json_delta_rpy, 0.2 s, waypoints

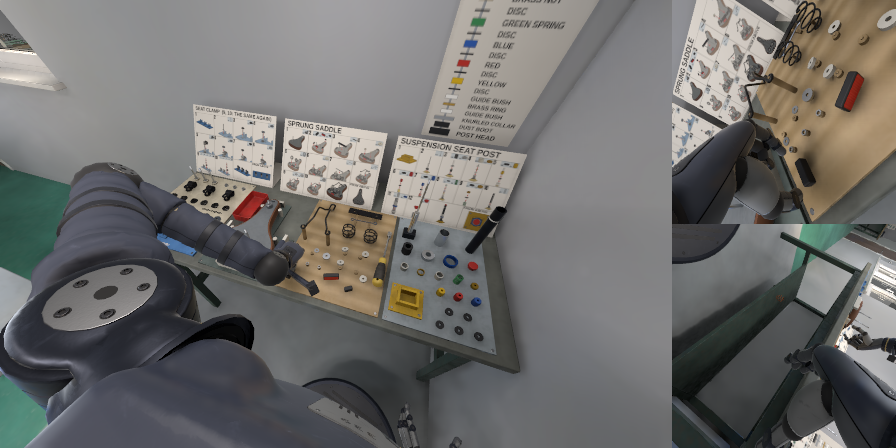R 229 -164 702, 95 -2 -30, -5 98 -22, 96, tips 15 -12 123, 21 106 124, 4 106 125, -13 107 122, -28 104 102. L 349 353 837, -5 34 -94, -99 -14 0, 31, tips 15 -15 124, 15 -78 125, 6 -44 75, -10 -41 66, -21 -39 59. Head 32 49. Camera 116 41 1448, 56 35 -75, 52 -85 0

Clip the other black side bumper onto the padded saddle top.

{"right": {"position": {"x": 0.2, "y": -0.2, "z": -0.2}, "rotation": {"roll": -0.1, "pitch": -0.2, "yaw": 0.4}, "thumb": {"thumb_x": -0.1, "thumb_y": 0.1, "thumb_z": 0.0}, "ring": {"ring_x": 0.0, "ring_y": -0.1, "ring_z": 0.0}}, "left": {"position": {"x": 0.0, "y": 2.0, "z": -19.7}, "thumb": {"thumb_x": 0.1, "thumb_y": 0.1, "thumb_z": 0.0}, "index": {"index_x": 0.0, "index_y": -0.1, "index_z": 0.0}, "middle": {"middle_x": 0.0, "middle_y": 0.0, "middle_z": -0.5}, "ring": {"ring_x": 0.0, "ring_y": 0.1, "ring_z": -0.5}, "little": {"little_x": -0.5, "little_y": 0.0, "little_z": -0.1}}, "head": {"pan": 0.3, "tilt": 0.1}}
